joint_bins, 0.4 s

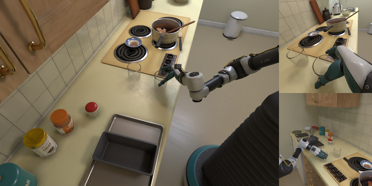R joints -11 33 108 -27 -97 147, 342 -545 84, 55 -48 -68, -62 -79 6, 96, tips 15 -11 123, 21 104 125, 4 105 125, -13 105 122, -27 100 104. Torso joints 450. Camera 737 -9 752, -27 -56 -78, -90 43 0

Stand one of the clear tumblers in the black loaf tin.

128 128 128 128 128 128 233 128 125 129 128 123 128 128 124 128 128 125 128 128 122 131 128
